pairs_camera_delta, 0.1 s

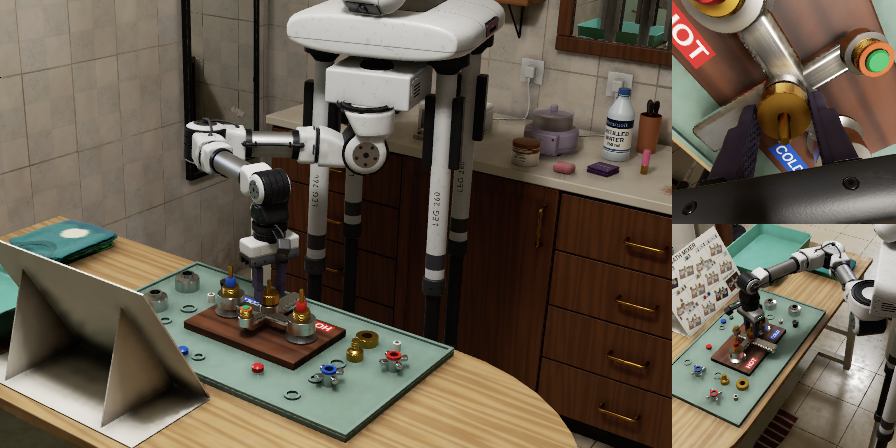R -133 137 1939, -3 93 36, -82 18 -54, 39. Base. Camera 935, 3 -93 -36

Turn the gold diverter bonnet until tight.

position x=+0 y=-1 z=+1 rotation rx=-0.8 ry=+25.6 rz=+10.0 grip=-12
